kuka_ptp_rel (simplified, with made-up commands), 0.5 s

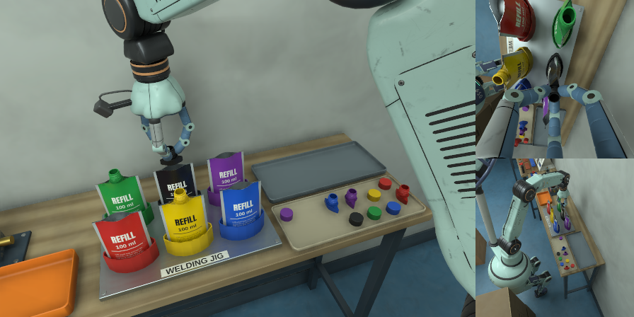R joints -10 18 83 -2 69 51, 504 86 179, 0 0 -100, 76 -65 0, 14, tips 0 -15 145, 12 7 146, -14 8 146. Torso joints 166. Camera 33 278 523, 63 -48 -61, -63 -78 -4

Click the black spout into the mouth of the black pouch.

PTP_REL {A1 0.07, A2 1.10, A3 3.07, A4 -0.05, A5 -4.21, A6 -2.20}
GRIP(24.2)
